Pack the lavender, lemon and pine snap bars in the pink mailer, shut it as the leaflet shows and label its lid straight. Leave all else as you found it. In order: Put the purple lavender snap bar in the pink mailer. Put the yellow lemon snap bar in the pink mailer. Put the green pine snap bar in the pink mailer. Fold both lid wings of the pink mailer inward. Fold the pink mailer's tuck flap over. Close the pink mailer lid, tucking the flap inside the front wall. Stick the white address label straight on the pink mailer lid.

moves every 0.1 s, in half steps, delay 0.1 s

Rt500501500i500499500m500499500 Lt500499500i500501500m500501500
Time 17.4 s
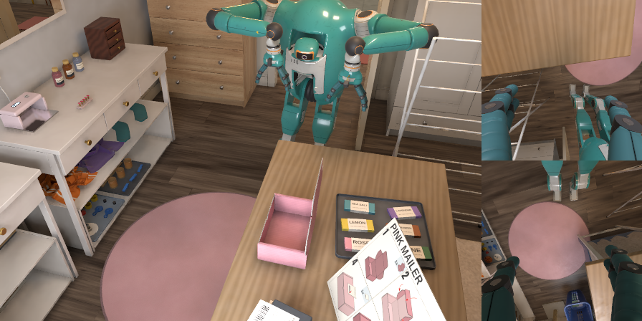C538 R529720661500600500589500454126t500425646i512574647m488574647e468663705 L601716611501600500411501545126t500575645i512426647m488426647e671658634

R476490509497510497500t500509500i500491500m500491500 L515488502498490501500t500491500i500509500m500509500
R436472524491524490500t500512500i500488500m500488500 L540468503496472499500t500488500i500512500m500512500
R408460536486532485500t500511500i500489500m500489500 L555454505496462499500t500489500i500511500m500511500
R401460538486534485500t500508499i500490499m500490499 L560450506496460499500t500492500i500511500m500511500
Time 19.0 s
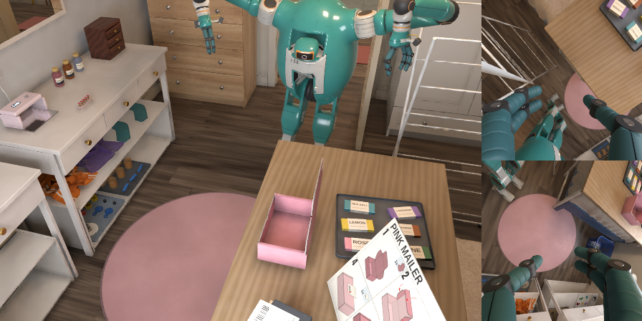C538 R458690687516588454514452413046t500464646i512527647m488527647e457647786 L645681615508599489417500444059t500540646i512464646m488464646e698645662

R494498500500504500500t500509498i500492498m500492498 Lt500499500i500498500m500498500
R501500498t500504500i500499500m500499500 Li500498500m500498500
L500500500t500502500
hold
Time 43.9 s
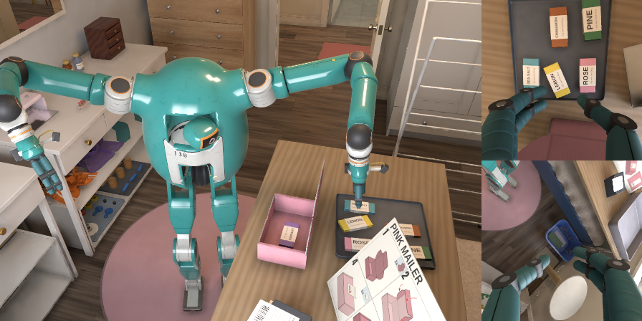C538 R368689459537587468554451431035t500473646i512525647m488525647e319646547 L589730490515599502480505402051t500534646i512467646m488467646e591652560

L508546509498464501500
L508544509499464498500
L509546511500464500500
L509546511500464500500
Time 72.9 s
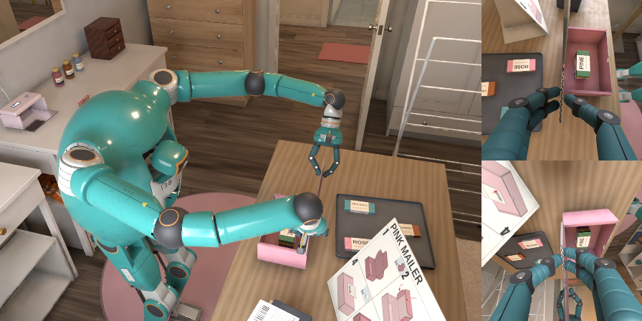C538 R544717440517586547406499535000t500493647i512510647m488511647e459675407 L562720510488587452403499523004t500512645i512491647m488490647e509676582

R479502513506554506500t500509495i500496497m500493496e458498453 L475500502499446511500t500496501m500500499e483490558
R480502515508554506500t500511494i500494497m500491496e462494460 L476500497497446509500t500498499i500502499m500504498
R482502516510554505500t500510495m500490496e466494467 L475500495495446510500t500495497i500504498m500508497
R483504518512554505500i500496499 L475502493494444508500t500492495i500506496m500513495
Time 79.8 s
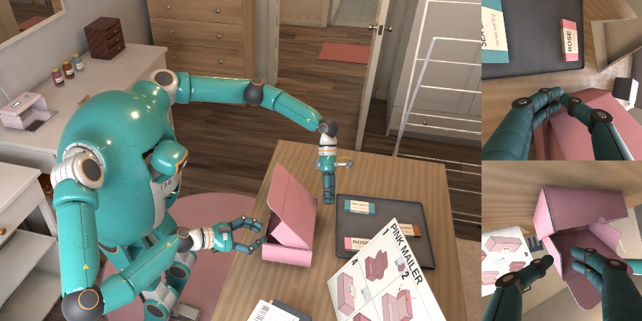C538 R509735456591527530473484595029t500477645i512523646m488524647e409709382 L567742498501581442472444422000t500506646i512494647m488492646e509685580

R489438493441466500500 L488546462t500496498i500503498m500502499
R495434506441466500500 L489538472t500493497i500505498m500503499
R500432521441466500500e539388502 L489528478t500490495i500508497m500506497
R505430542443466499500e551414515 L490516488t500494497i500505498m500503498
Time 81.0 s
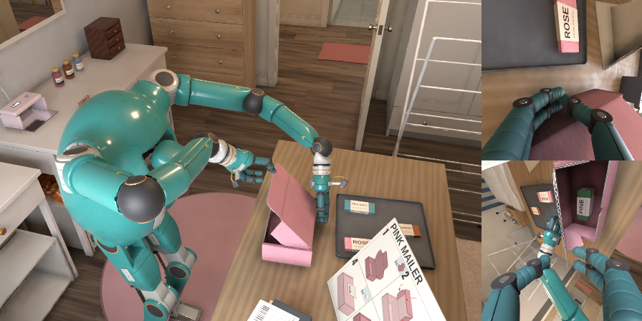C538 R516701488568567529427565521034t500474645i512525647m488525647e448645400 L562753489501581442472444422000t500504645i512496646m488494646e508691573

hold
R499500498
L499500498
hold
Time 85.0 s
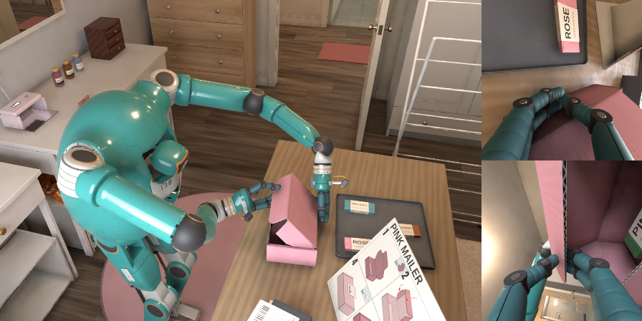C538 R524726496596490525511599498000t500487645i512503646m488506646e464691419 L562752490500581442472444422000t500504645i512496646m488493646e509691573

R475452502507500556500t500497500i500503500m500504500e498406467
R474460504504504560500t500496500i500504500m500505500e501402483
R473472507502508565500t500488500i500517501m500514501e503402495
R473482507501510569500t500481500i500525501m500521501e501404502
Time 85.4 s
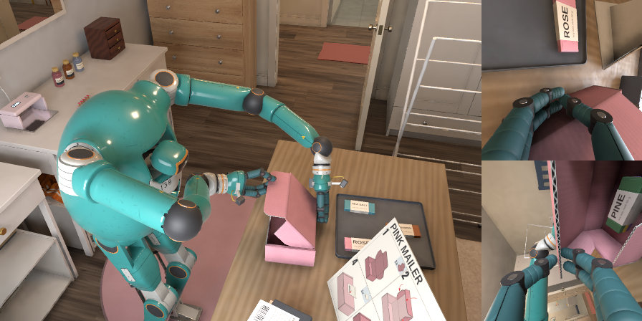C538 R518719497592531523468595503012t500482645i512509646m488512646e464671414 L562753489501581442472444422000t500504645i512496646m488494646e508691573

R478480505500510567500t500477500i500529500m500526500e496402508
R496476501501510563500t500485500i500520500m500519500
R518468498500512561500t500493500e490422514
R535460499500512561500e497456516
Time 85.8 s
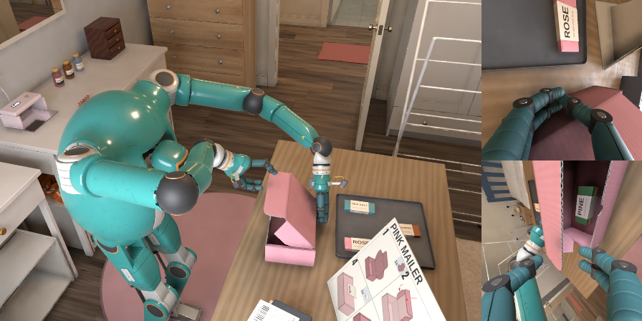C538 R517714497570569517429570508058t500461646i512536647m488536646e463652417 L562753489501581442472444422000t500504645i512496646m488494646e508691573

R550456499502510560500i500502500e512494524
R556462499502508560500e523510539
R554482498502508554500
R553494496502508546500
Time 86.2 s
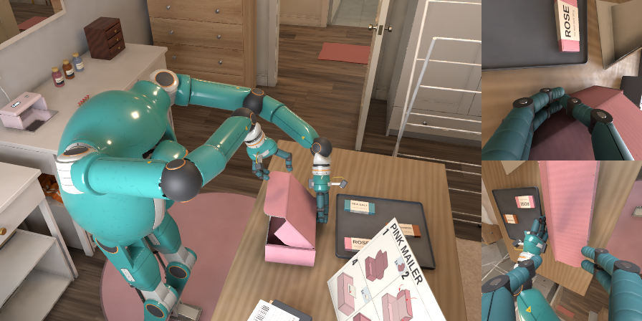C538 R528707497536592515407534515059t500461646i512538647m488538646e467652425 L562753489501581442472444422000t500504645i512496646m488494646e508691573

R553506494500506540500
R538504494500504525500
R516502497501502508500
hold
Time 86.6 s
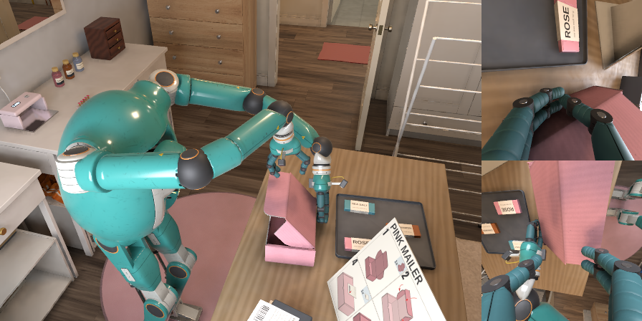C538 R535708496517598515403514518059t500461646i512538647m488538646e471655435 L562753489501581442472444422000t500504645i512496646m488494646e508691573

hold
hold
hold
hold
R499502498
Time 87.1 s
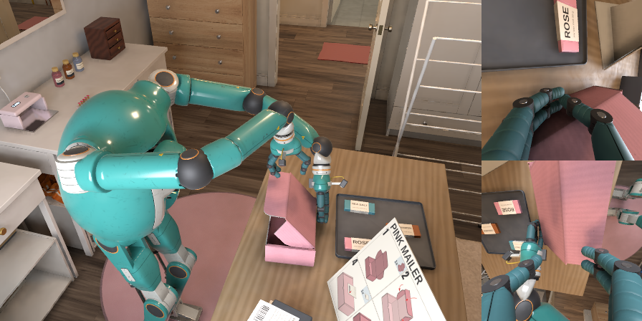C538 R535708496517597515403515518059t500461646i512538647m488538646e471655435 L562753489501581442472444422000t500504645i512496646m488494646e508691573

hold
hold
hold
R491520499497500505500
R483540499494500508500
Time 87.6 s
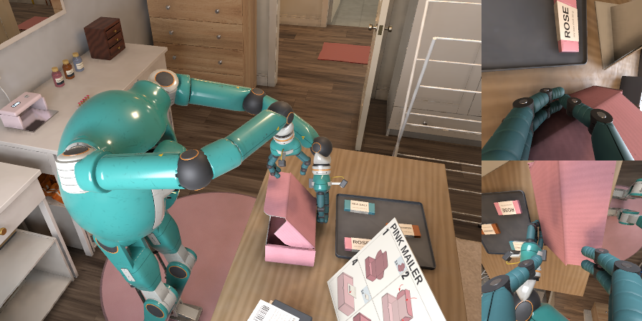C538 R535708496517597515403515518059t500461646i512538647m488538646e471655435 L562753489501581442472444422000t500504645i512496646m488494646e508691573

R482550502490500507500
R486548502489500504500
R490552503487502498500
R496554501487502492500e504508511
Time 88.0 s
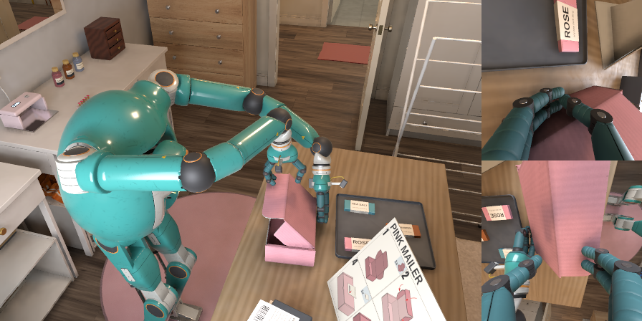C538 R531719496513599507402511517060t500461646i512538647m488538646e472660437 L562753489501581442472444422000t500504645i512496646m488494646e508691573

R504548501488502489500
R514544498488502489500
R520542498492500494500i500497500
R524538497495500497500
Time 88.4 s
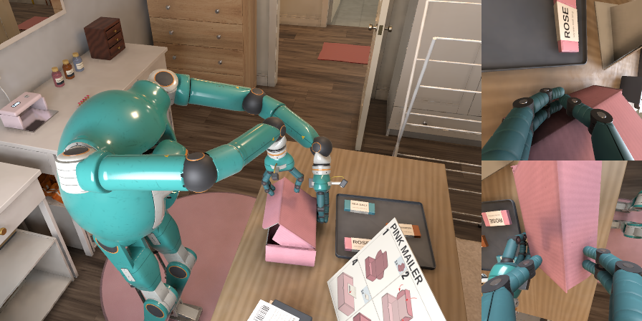C538 R531728496519598499403519517062t500461646i512540647m488540646e473661439 L562752489501581442472444422000t500504645i512496646m488494646e508691573

R522534497497500497500i500496500m500497500
R516532497498500494500i500495500m500496500
R506530498499500490500
R496528499499502490500i500494500m500494501
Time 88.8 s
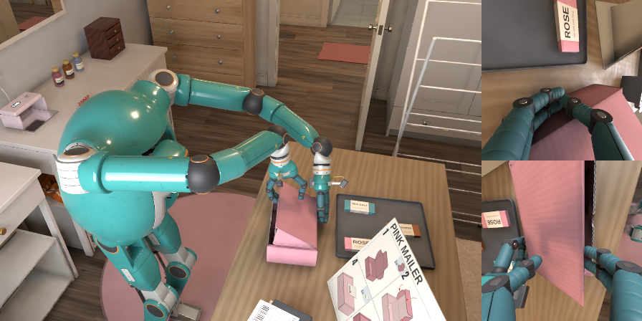C538 R535735495520598496404521516063t500461646i512541647m488541646e474666442 L562753489501581442472444422000t500504645i512496646m488494646e508691573

R490526501501502497500
R486524502502500508500m500495500
R484520501503500522500
R482514502504500532500t500502500m500497499
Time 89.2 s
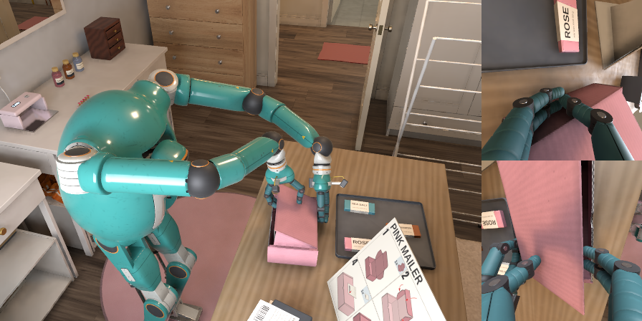C538 R533740495522597496404522517063t500459645i512538647m488539647e474668441 L562753489501581442472444422000t500504645i512496646m488494646e508691573

R486516502506500538500t500507499i500495499m500495499
R490520503508500537500t500511499i500494499m500494499
R492516502506500525500t500513499m500493499
Ri500495499
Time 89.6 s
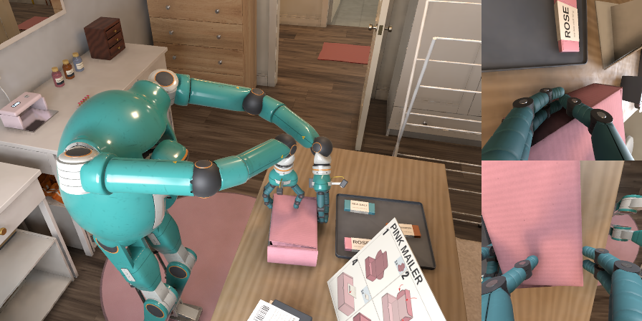C538 R530743496499600500402499517062t500458645i512536646m488537647e474673448 L562753489501581442472444422000t500504645i512496646m488494646e508691573

Rt500498501i500504500m500503500
Rt500495502
R498500501t500493502i500505501
R499496498t500503501i500496501m500496501
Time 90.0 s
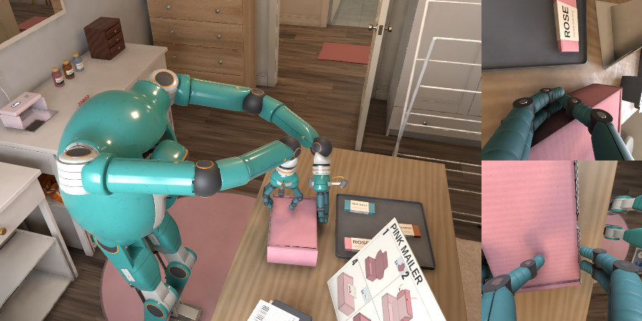C538 R529744496494600501402494517054t500464645i512536646m488536646e475675449 L562753489501581442472444422000t500504645i512496646m488494646e508691573

R498464492504506499500t500512500i500488500m500488500e499472477
R494432481507516496500i500488500m500488500e496454449
R484438457515536489500t500513499i500488500m500488500e483460400
R473470435523554486500t500506500i500495500m500495500e464482360
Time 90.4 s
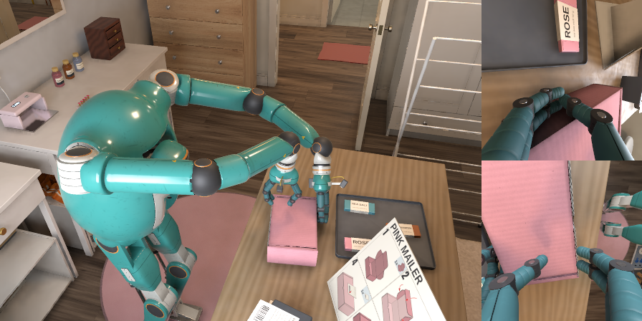C538 R528735493498600505403496526036t500474646i512527647m488527646e473667437 L562752489501581442472444422000t500504645i512496646m488494646e508691573

R469484422531566484500t500505500i500495500m500495500e445490345
R465490417533572483500t500502500i500498500m500498500
R465486417534574481500t500508497i500493498m500494498
R464488419534574481500t500502500i500499500m500499500
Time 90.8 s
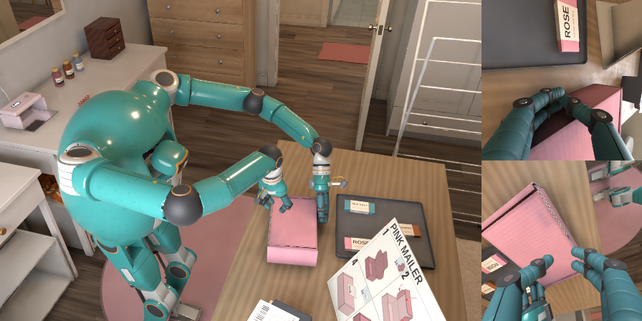C538 R523731479515597521423498563025t500479646i512522647m488521647e463666413 L562753489501581442472444422000t500504645i512496646m488494646e508691573

R464490421534574481500t500506498i500495499m500496499
R465494423534572483500t500497501i500500501m500500501
R468498424534572483500
R468500426534572483500
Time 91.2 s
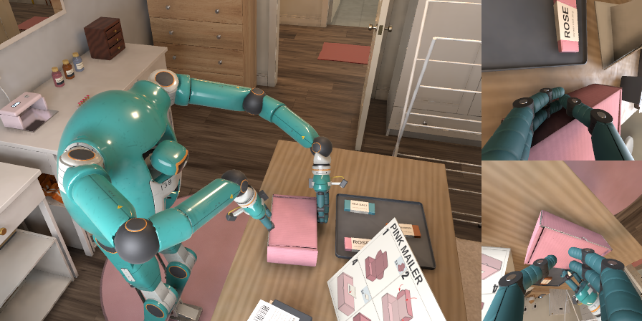C538 R515729459547584527472484595018t500483645i512518646m488518646e437668386 L562753489501581442472444422000t500504645i512496646m488494646e508691573

R469502428537572484500i500501500
R471504429539572483500
R472508431538572482500
R473512433538572482500
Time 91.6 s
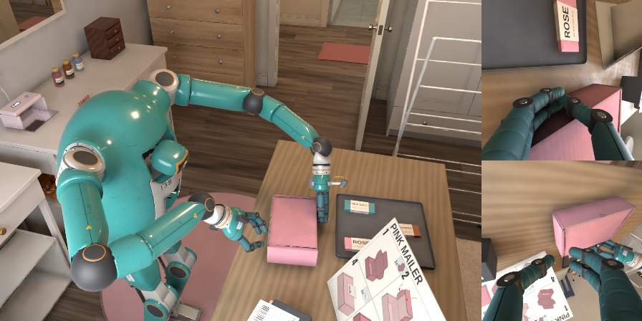C538 R509729443569570517520459589021t500480645i512519647m488519647e418676377 L562753489501581442472444422000t500504645i512496646m488494646e508691573

R475514434541572483500
R477514434541570483500
R478516436540570481500e460548498
R478516436540570481500
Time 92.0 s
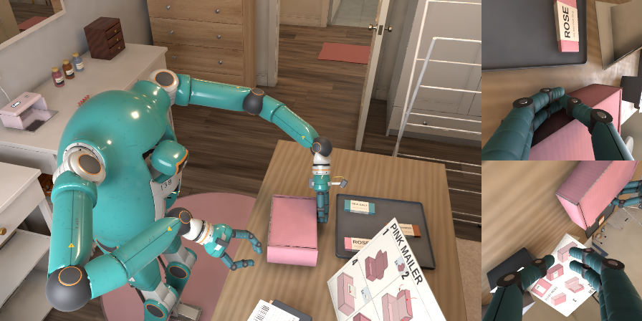C538 R504731430580559498549435559022t500480645i512519647m488519647e409685375 L562753489501581442472444422000t500504645i512496646m488494646e508691573

R476516438541570483500
R478516436541570483500
R478516436540572481500
R478514438539568483500e493544511
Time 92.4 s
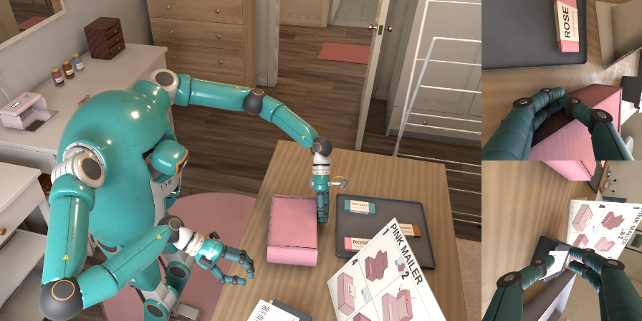C538 R499734416580553472556418507022t500480645i512519647m488519647e402695376 L562753489501581442472444422000t500504645i512496646m488494646e508691573

R485510459527548487500e498526507
R495504485e501512504
hold
R500502500
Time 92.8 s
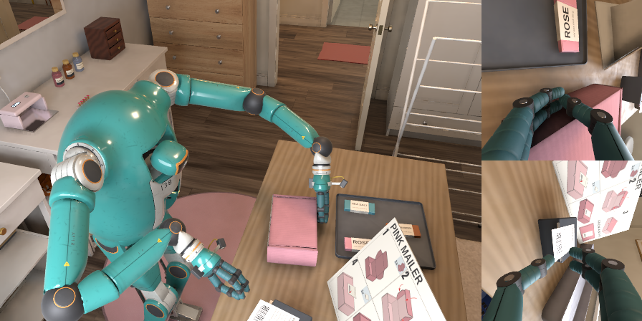C538 R495736406573552456545415473022t500480645i512519647m488519647e401702378 L562752489501581442472444422000t500504645i512496646m488494646e509691573

R500500500500500500500
hold
R504512499496500495500
R513538494487500479500
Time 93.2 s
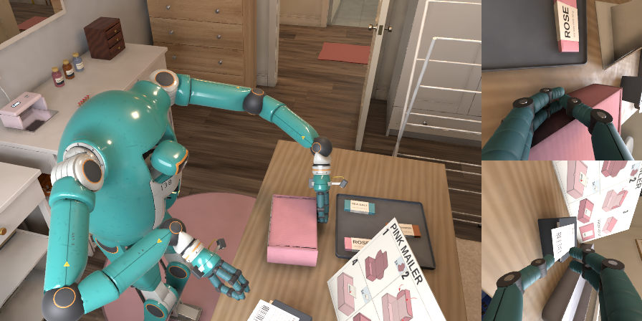C538 R495736406573552456544414473022t500480645i512519647m488519647e401702378 L562753489501581442472444422000t500504645i512496646m488494646e509691573

R522558489481500468500
R525554488482500470500
R529538485486498477500
R534520481491498486500e507516510
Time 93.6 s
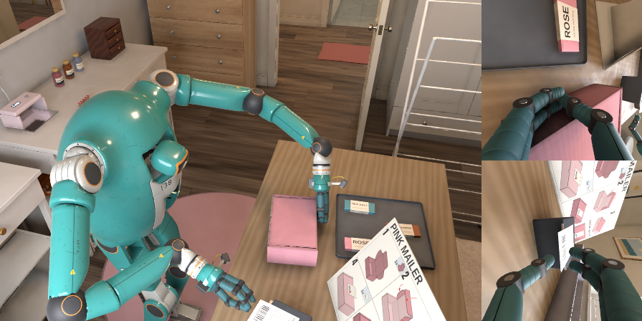C538 R500746404581531451527405484022t500480645i512519647m488519647e399713382 L562753489501581442472444422000t500504645i512496646m488494646e509691573

R532508481496500493500e514502504
hold
hold
R500500500
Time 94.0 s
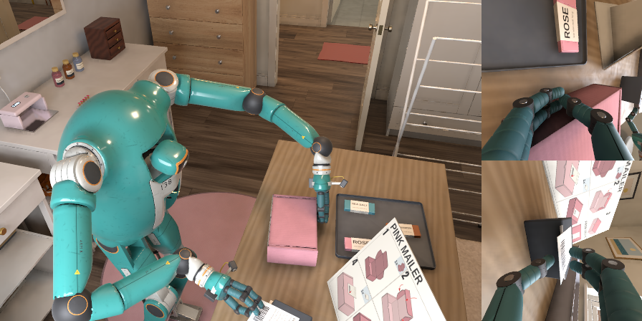C538 R505748400583526450522403487022t500480645i512519647m488519647e400715384 L562753489501581442472444422000t500504645i512496646m488494646e508691573

hold
hold
hold
R498498501
hold
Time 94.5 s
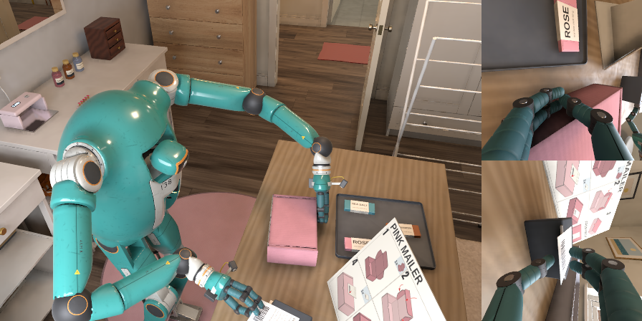C538 R505748400583526450522403487022t500480645i512519647m488519647e400715384 L562753489501581442472444422000t500504645i512496646m488494646e508691573

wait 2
Rt500511500i500492500m500492500
hold
Rt500511499i500491499m500491499
Rt500505499i500492499m500492499
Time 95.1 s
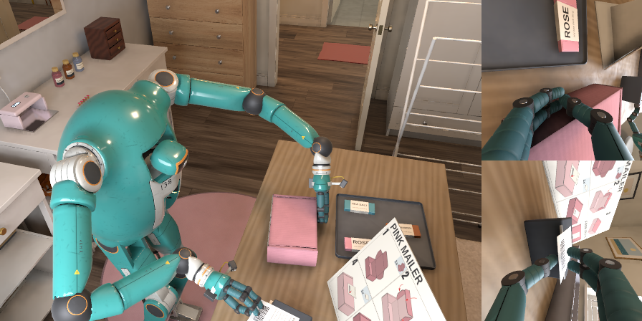C538 R505748401583526450522403487010t500488645i512514647m488514647e400715384 L562753489501581442472444422000t500504645i512496646m488494646e508691573

hold
hold
Ri500496499m500496499
Rt500502500i500495498m500495498
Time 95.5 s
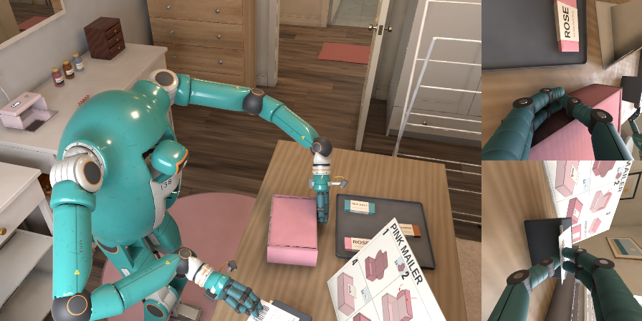C538 R505748401583526450522403487000t500492645i512508646m488508646e400715384 L562753489501581442472444422000t500504645i512496646m488494646e508691573

Rt500503499i500494497m500494497
Rt500505498i500494497m500493496
Rt500506497i500494497
Rt500508497
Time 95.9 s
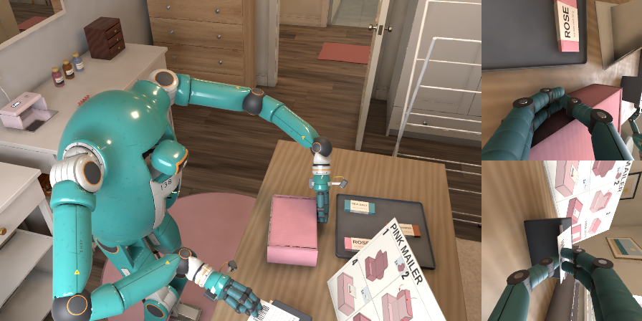C538 R505748401583526450522403487000t500491645i512506645m488506645e400715384 L562753489501581442472444422000t500504645i512496646m488494646e508691573

hold
hold
hold
hold
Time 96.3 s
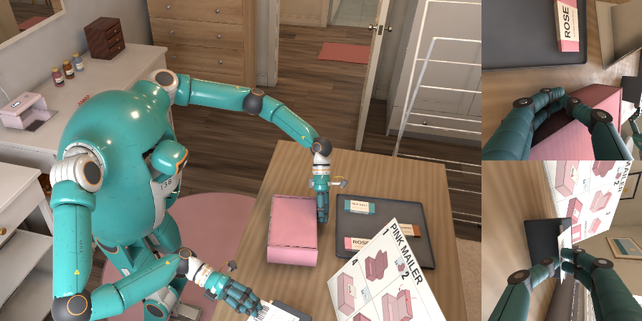C538 R505748401583526450522403487000t500492645i512506645m488506645e400715384 L562753489501581442472444422000t500504645i512496646m488494646e508691573

R496500501t500501499i500500501m500500501
R484492509t500502498i500501501
R470478518
R465448522503498503500t500504497
R478418515504498505500t500504497i500499499e503454476
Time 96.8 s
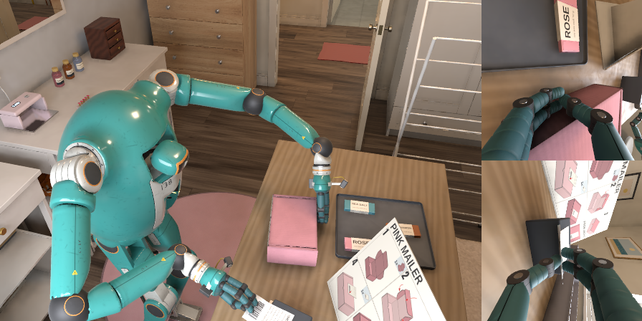C538 R501744403583526450523404486000t500492644i512507646m488507646e399715383 L562753489501581442472444422000t500504645i512496646m488494646e508691573

R495414523502498506500t500504498i500498499m500498499e521456481 L503496501
R508428539502494506500t500504499i500496498m500497498 L504492505
R527448565501488504500t500503500i500495497m500496497 L504480507
R538472587502484506500t500503502i500494497m500496497e570520524 L503478510
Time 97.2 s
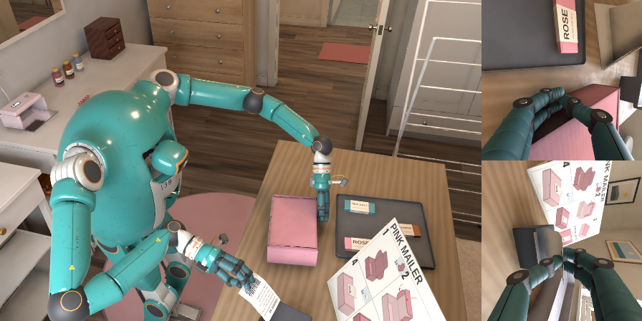C538 R502727412584531456527405486000t500493644i512507646m488507646e405708381 L562751490501581442472444422000t500504645i512496646m488494646e508690574

R549484600501480504500i500493496m500495496e582526533 L505474509
R552488605501478504500e584526540 L506470511
R552492605501478504500e583522545 L506474511
R553486607501478502500e581516550 L506468511
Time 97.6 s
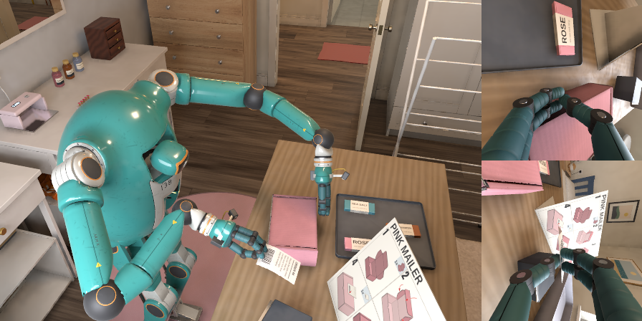C538 R512724432588534467532406489000t500492647i512505644m488506644e419712387 L563746492501581442472444422000t500504645i512496646m488494646e509688576

R550490606501478504500e578510553 L506470511
R550490604501480504500e574506554 L504472511501500502500
R546496605501482504500e570506562 L490476509502498506500
R540500605503486501500e563508566 L473476507503494510500
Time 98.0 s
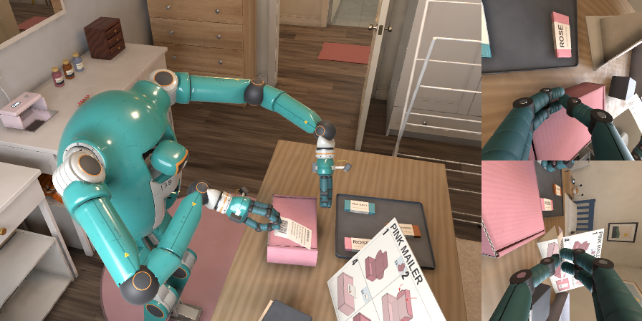C538 R523722455591536481536407493000t500492647i512505644m488506644e436715398 L564739495500582442473444421000t500504645i512496646m488494646e509684578

R529512604503490501500e557514574 L447480504504490520500
R517518593500496500500e547520575 L431488501504488526500
R508512558e528514550 L452492501504492518500
R502504520 L484496501
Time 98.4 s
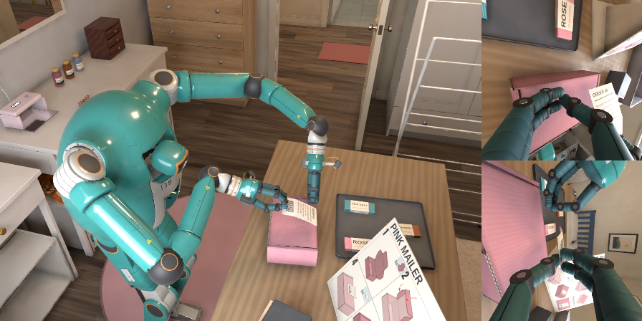C538 R529725477592537486537407495000t500492647i512505644m488506644e449718414 L552736495493583444487444418000t500504645i512496646m488494646e509681584

hold
hold
hold
hold
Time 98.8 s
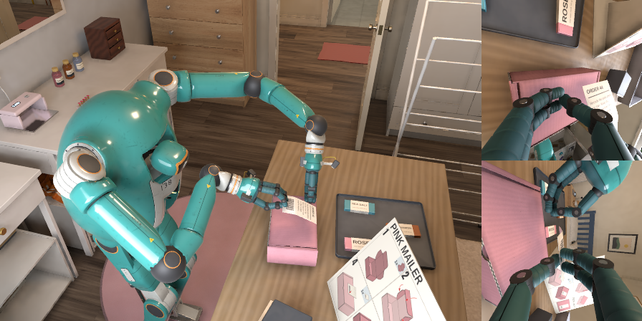C538 R529725477592537486537407495000t500492647i512505644m488506644e450718417 L552736495492583445488444418000t500504645i512496646m488494646e509680585

R501510497502498512500 L499502496
R503524497503496524500 L497504490
R505536496505498528500 L493508479
R504544499504500526500 L490510468
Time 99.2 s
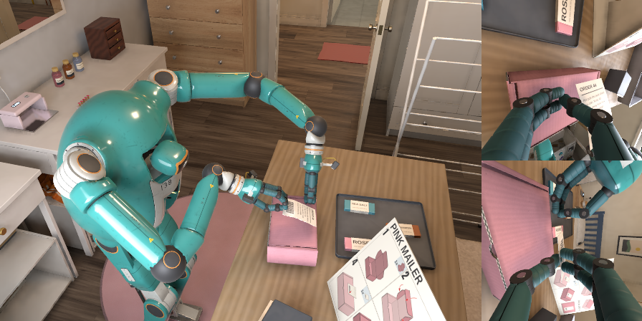C538 R529730477586550489549413493000t500492647i512505644m488506644e450718417 L551736493492583445488444418000t500504645i512496646m488494646e509680583

R498544501503500524500 L488510462
R492540501502500520500 L488508462500498500500
R488536502502500518500e499500503 L489506459
R486532502502500518500 L489506459500498500500
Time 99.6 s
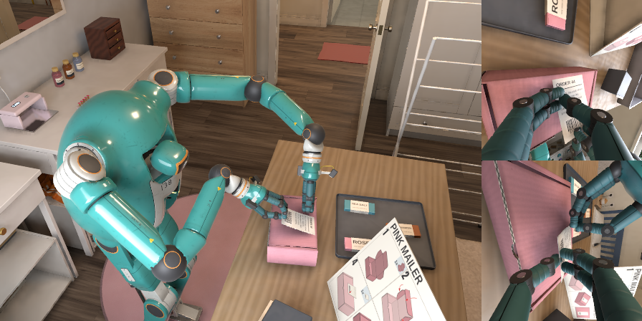C538 R528738477578561490561421492000t500492647i512505644m488506644e450719418 L549738486493583445489444418000t500504645i512496646m488494646e510681579

R492518501 L487516460
L484530463
R498502501 L491530478
L498526494
